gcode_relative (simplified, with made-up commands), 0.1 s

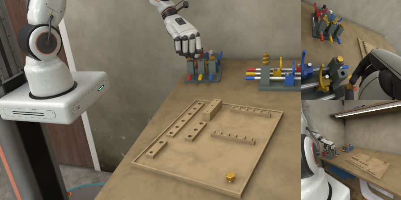R 457 399 99, 1 0 -100, 78 -63 1, 4, tips 25 46 154, 25 83 157, 10 62 95, -14 57 85, -30 58 76. Base. Camera 798 -847 541, -36 83 -42, 93 34 -13

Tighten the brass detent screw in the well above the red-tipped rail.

G91 G1 X-0.5 Y0.0 Z-0.2 A0.0 B0.1 C-9.8 S0.0
M100 (middle) 0.0 0.5 -1.2
M100 (ring) 0.2 0.3 -1.2
M100 (little) -0.3 0.5 -0.9
